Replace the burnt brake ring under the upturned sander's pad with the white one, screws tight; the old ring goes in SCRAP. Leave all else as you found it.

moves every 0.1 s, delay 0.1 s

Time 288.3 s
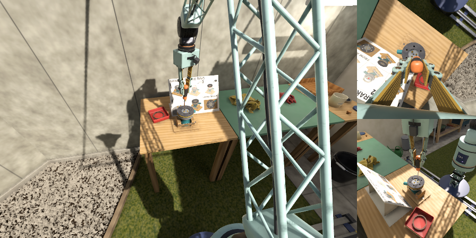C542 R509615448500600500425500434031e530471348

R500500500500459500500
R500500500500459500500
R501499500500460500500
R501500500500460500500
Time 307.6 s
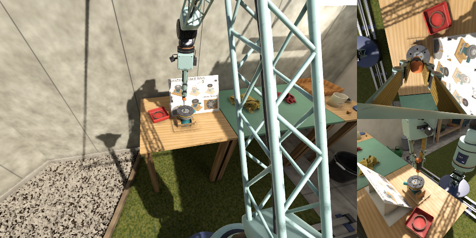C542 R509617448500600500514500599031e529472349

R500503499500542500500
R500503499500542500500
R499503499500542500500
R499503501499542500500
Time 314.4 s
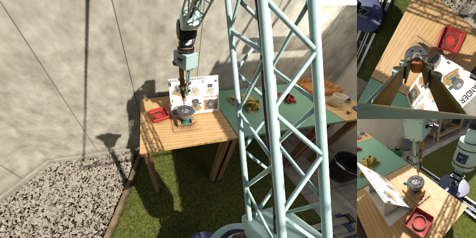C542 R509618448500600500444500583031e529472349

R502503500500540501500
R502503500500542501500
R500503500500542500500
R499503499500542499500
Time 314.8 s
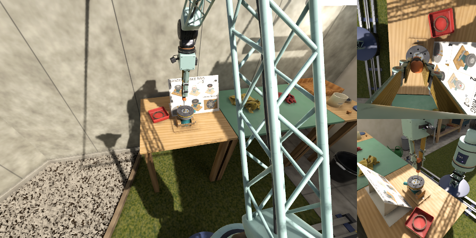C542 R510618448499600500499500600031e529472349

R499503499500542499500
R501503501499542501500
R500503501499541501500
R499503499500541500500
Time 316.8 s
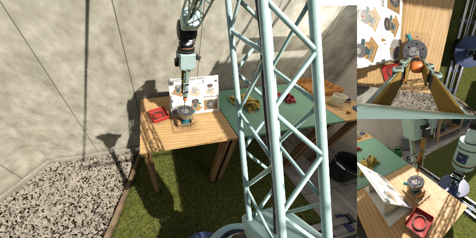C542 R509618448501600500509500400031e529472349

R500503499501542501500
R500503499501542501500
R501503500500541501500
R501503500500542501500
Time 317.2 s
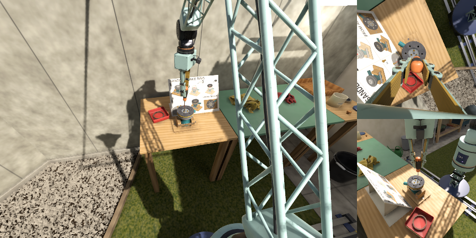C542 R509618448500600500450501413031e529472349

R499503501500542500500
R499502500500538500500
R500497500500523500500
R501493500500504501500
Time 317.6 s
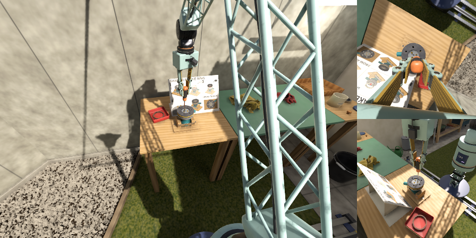C542 R509618448501600500412501453031e529472349

R501493500500483501500
R500498500500467500500
R500500500500460500500
R500499500500459500500
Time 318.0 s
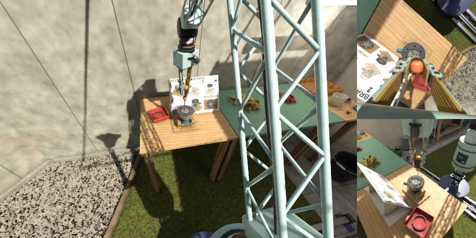C542 R509616448500600500430500429031e530471348

R500500501499459500500
R500499499500459500500
R500500500500460500500
R500500500500460500500
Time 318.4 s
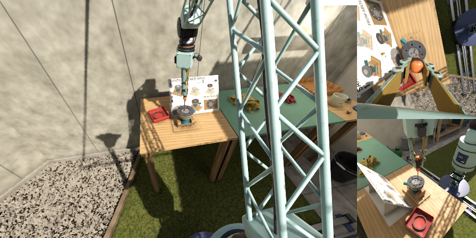C542 R509616448500600500484500401031e530472348

R500500500500459500500
R500500500500459500500
R500499500500459500500
R500500501500459500500
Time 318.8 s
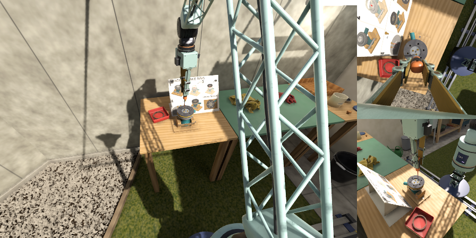C542 R509616448500600500543500410031e530472348

R501500500500459500500
R500500500500459500500
R500500500500459500500
R500500500500459500500
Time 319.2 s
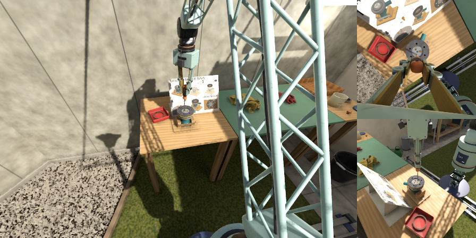C542 R509616448500600500587500451031e530472348

R500499500500459500500
R500499501500459500500
R500500501500459500500
R500500500500459500500
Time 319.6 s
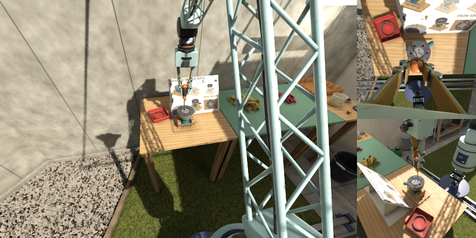C542 R510616448500600500600500510031e530472348

R500500500500459500500
R500500500500459500500
R500500501500459500500
R499500500500459500500
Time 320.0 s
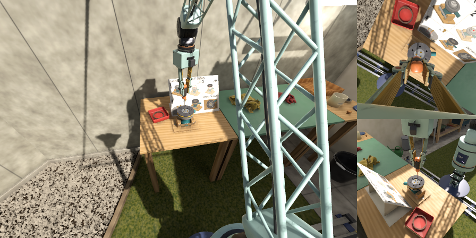C542 R510616448500600500576500565031e529472349

R499500500500459500500
R500500500500459500500
R500499500500459500500
R499499500500460500500
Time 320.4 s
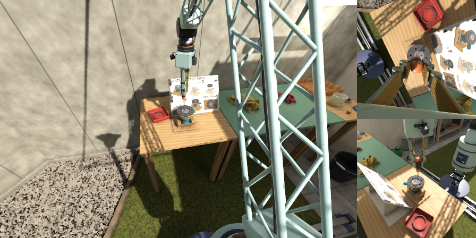C542 R509616448500600500524500597031e529472349

R499500500500459500500
R500500500500459500500
R501500500500459501500
R501499500500464501500
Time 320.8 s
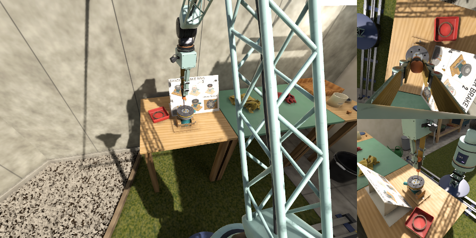C542 R509616448500600500464500593031e529472349

R500500500500479500500
hold
hold
hold
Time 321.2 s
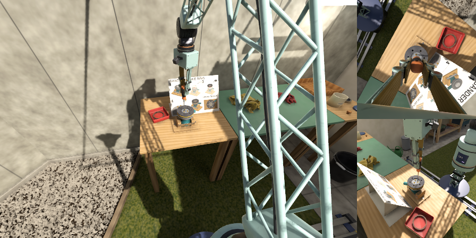C542 R509616448500600500441500581031e529472349

R500503500
R500506500
R500506500500499500500
R500504499500502500500
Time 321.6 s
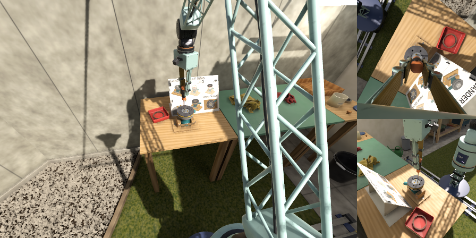C542 R509617448500600500441500581031e529472349

R500503500500517500500
R500503500500533500500
R500503500500540500500
R500503498501542500500
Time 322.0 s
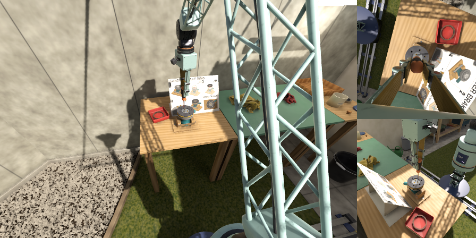C542 R509618449501600500469501595031e529473349

R501503498501542501500
R501503500500542501500
R501503501499542501500
R500503501499542500500
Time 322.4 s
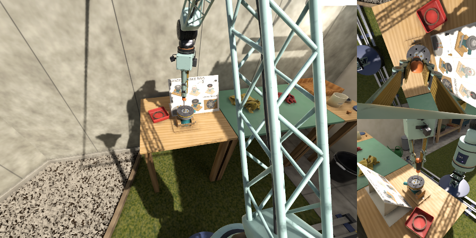C542 R509618448500600500530500595031e529472349

R500503499500542500500
R500503499500543500500
R499503499500543500500
R499503501499543500500
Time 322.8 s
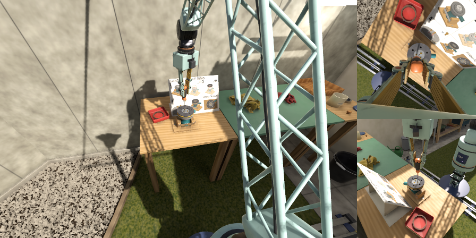C542 R509618448500600501579499561031e529472349

R501503500499540501500
R501503499500526501500
R500503499500511501500
hold
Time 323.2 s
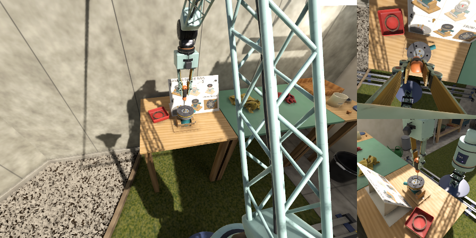C542 R509618448500600501598500522031e529472349

R499503501499502500500
R501503499500503501500
R501503499500510501500
R499503499500518500500
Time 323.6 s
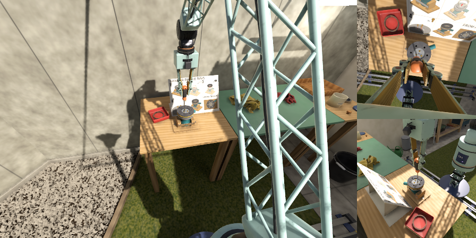C542 R510618448500600500598500520031e529472349

R499503499500522500500
R499503499500521500500
R500503501499514501500
hold
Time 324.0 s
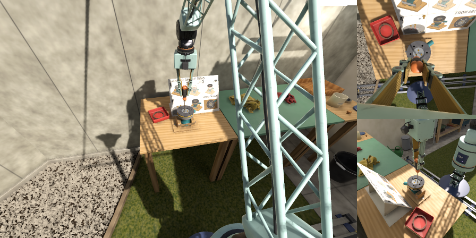C542 R509618448501600501600499494031e529472349

hold
hold
R501503500500498501500
R501501500500495501500
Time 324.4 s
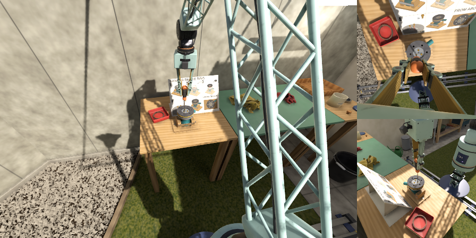C542 R509618448501600500600499493031e529472349

R499495500500496500500
R499490500500496500500
R502491500500483500500
R504496501500468500500
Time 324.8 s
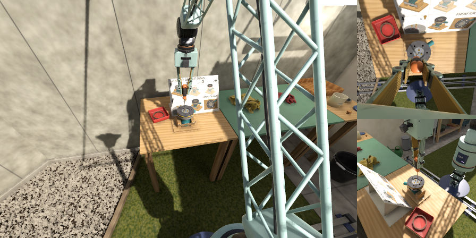C542 R510615448500600500600500501031e530472349

R503500501500461500500
R504500501500461500500
R505500501500461500500
R504499501500461500500
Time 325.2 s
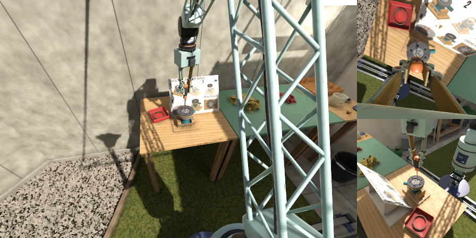C542 R511615449500600500584500555031e530471348

R504499501500461500500
R504500501500460500500
R504500501500460500500
R503500501500460500500
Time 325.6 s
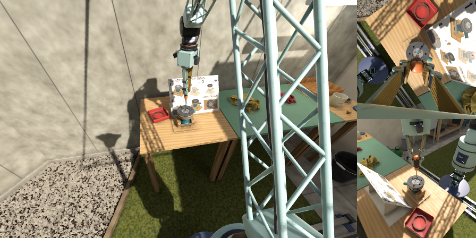C542 R513615449500600500539500592031e531472349

R504499499501460500500
R504500499501460500500
R504500501500461500500
R504500502500461500500
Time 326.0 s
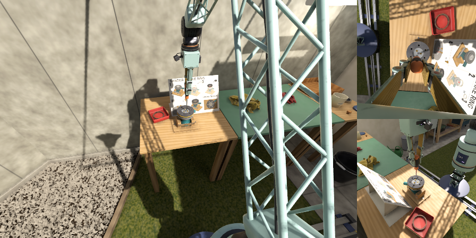C542 R514615449500600501480499598031e532471348

R504500501500463500500
R502499500500476500500
hold
hold
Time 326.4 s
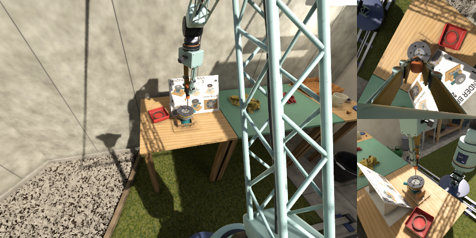C542 R516615449500600500441500581031e533471348

hold
R500503500
R501506500500499500500
R501507501
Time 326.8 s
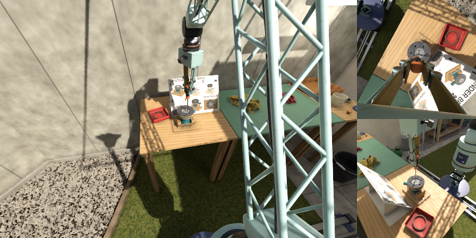C542 R516616450500600500441500581031e533472349

R500505501500503500500
R500503500500517500500
R500503498501532500500
R500504498501540500500
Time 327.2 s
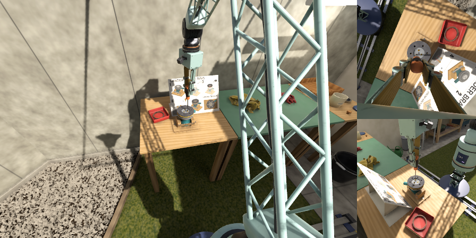C542 R516617450500600500455500589031e533472350

R500504500500542500500
R499504501499542500500
R500504501499542500500
R500504499500541500500
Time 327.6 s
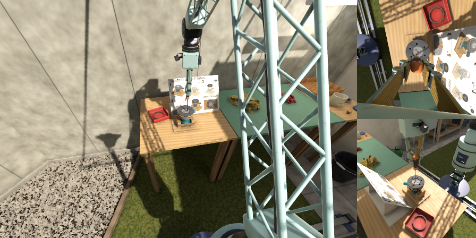C542 R516617450500600500514500599031e532472349

R500504500500541500500
R500504499500542500500
R500503499500542500500
R501503499500542501500
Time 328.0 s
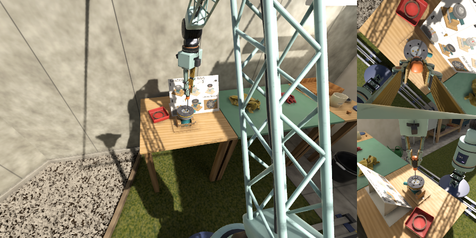C542 R516617450501600500569499573031e532472350

R501503499500541501500
R499503499500541500500
R499503501499542500500
R499503501499542500500
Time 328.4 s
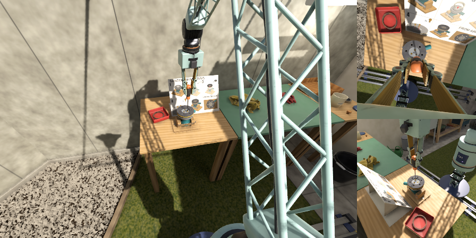C542 R516617449501600501598499520031e532472349

R500503500500542501500
R500503498501541501500
R501503500500541501500
R500503500500542501500
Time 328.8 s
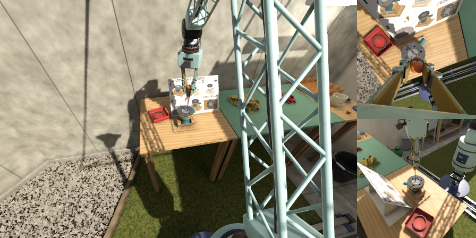C542 R516617449501600500592500461031e532472349

R500503500500542501500
R499503500500542500500
R499503500500541500500
R500503500500541501500
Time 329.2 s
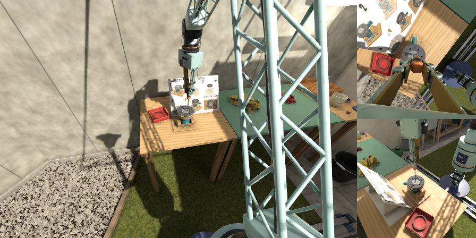C542 R516617450501600500552499415031e532472349

R501503499501542501500
R501503500500542501500
R499503500500542500500
R500503500500542500500
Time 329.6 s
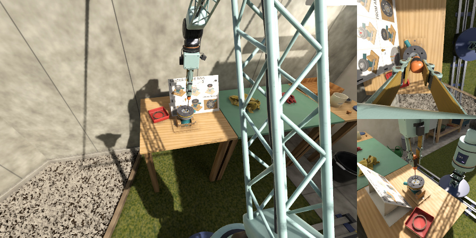C542 R516617449500600500494500400031e533472349

R499503500500542500500
R501503500500541501500
R499503500500541500500
R500503500500542500500
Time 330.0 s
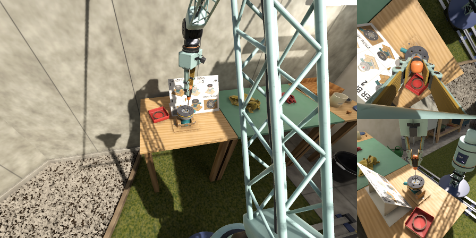C542 R516617449500600500437500422031e533472350

R500502500500538500500
R500497499501523500500
R500493500500504500500
R500493501499482500500
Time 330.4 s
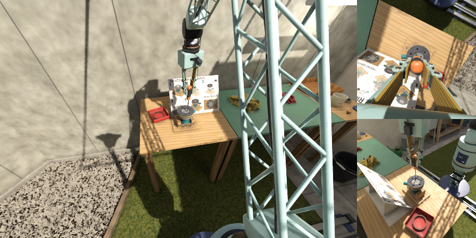C542 R516616449500600501411500455031e532472349

R500497501499466500500
R499500500500460500500
R499500500500460500500
R500500500500460500500
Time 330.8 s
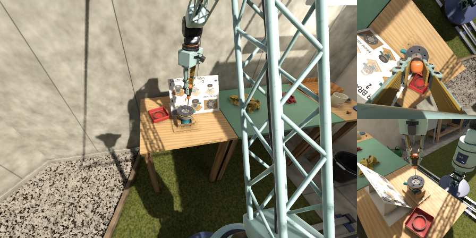C542 R516615449500600500442500419031e533472349

R502500500500459501500
R501500500500459501500
R499499500500459500500
R500499500500459500500
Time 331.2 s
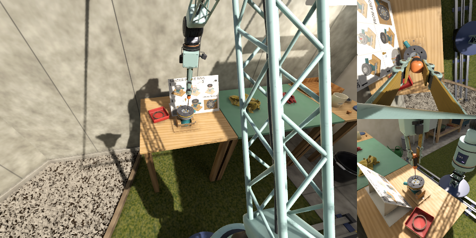C542 R516615450499600500498500400031e533472349

R501500500500459500500
R500500500500459500500
R499500500500459500500
R500500500500459500500
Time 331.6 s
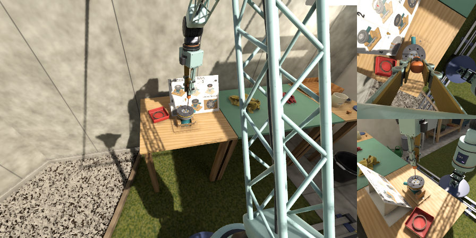C542 R516615449500600500557500418031e533471349

R501500500500459500500
R500500500500459500500
R500500500500460500500
R500499500500459500500
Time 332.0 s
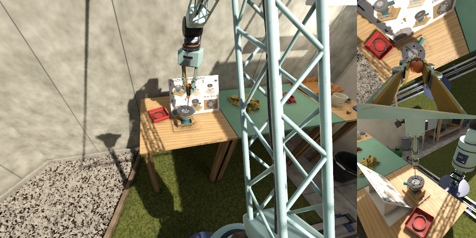C542 R516615449500600500594500465031e533472349

R500500500500459500500
R500500500500459500500
R500500500500459500500
R500499500500459500500
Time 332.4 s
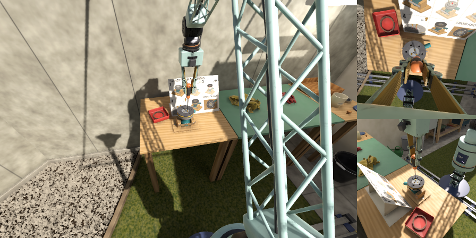C542 R516615449500600500597500525031e533472349

R500499500500459500500
R500500500500459500500
R500500500500459500500
R499500500500459500500
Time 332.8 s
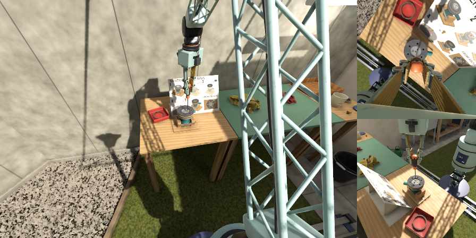C542 R516615450500600500565500576031e533472349

R499500500500459500500
R500500500500459500500
R500500500500459500500
R500499500500459500500
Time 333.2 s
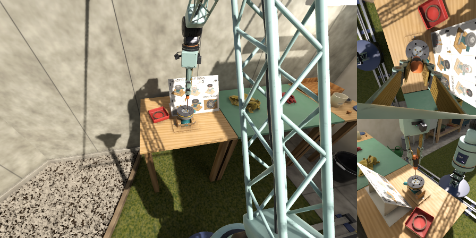C542 R516615450500600500509500600031e532472349

R500499500500460500500
R500500499500459500500
R501500500500464501500
R502500500500479501500
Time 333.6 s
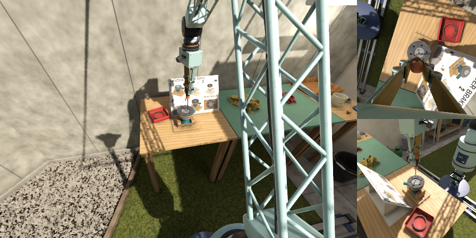C542 R516615449500600500451500587031e532471349

R501499500
hold
R499500500500500499500
hold
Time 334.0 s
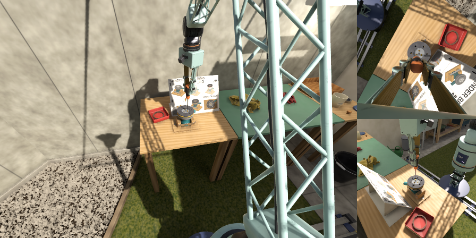C542 R516615449500600500441500581031e533471349

hold
R500502501
R499505501
R499507501
